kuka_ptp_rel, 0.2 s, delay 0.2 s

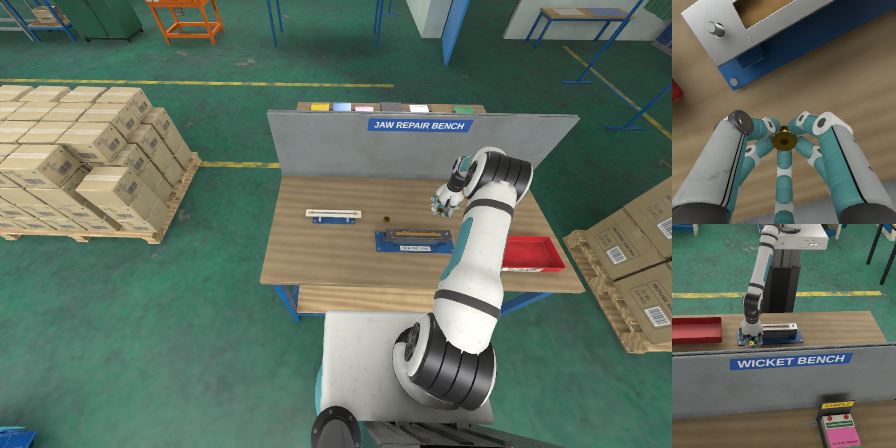R joints 23 67 65 0 48 -33, 677 -259 88, 0 0 -100, 98 18 0, 23, tips 0 -20 146, 19 -6 146, 12 17 146, -11 15 146, -18 -6 146. Torso joints 869. Base. Camera 15 187 944, 56 1 -83, 3 -100 0

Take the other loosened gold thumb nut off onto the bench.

PTP_REL {A1 0.06, A2 1.86, A3 -1.07, A4 0.24, A5 -1.04, A6 9.19}
GRIP(8.7)
SET_ring({ring_x -0.5, ring_y 0.7, ring_z 0.9})
